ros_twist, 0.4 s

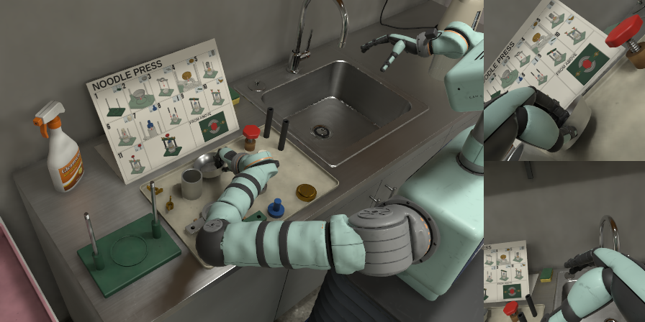R 397 -274 343, 34 73 -60, 92 -40 3, 81, tips 13 -10 103, 18 89 104, 3 90 105. L 548 123 53, 33 -1 -94, -94 4 -33, 0, tips 14 -35 102, 17 -47 104, 4 -44 104. Base. Camera -88 760 996, 47 -53 -71, -69 -72 8

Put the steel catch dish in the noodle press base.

right_twist: {linear: {x: 0.000, y: 0.000, z: 0.000}, angular: {x: 0.00, y: 0.00, z: 0.00}}
right_gripper: {position: 0.081}
right_thumb: {thumb_x: 0.000, thumb_y: 0.000, thumb_z: 0.000}
right_index: {index_x: 0.000, index_y: 0.000, index_z: 0.000}
right_middle: {middle_x: 0.000, middle_y: 0.000, middle_z: 0.000}
left_twist: {linear: {x: 0.001, y: 0.000, z: 0.234}, angular: {x: 0.00, y: 0.00, z: 0.00}}
left_gripper: {position: 0.000}
left_thumb: {thumb_x: 0.004, thumb_y: -0.018, thumb_z: -0.011}
left_index: {index_x: -0.001, index_y: 0.015, index_z: -0.010}
left_middle: {middle_x: 0.000, middle_y: 0.007, middle_z: -0.005}
cmd_vel: {linear: {x: 0.000, y: 0.000}, angular: {z: 0.000}}
